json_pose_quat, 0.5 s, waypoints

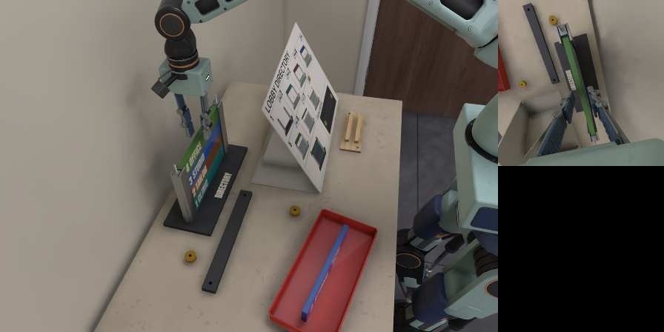R 671 13 206, 1 0 -100, 100 0 1, 32. Base. Camera 309 646 812, 24 -65 -72, -96 -29 -7
{"arm": {"position": [0.671, 0.013, 0.206], "rotation": [0.002, 0.706, 0.708, 0.002], "gripper": 0.032}, "base": [0.000, 0.000, 0.000]}

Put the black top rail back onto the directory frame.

{"arm": {"position": [0.635, 0.065, 0.237], "rotation": [-0.001, 0.707, 0.708, 0.000], "gripper": 0.039}}
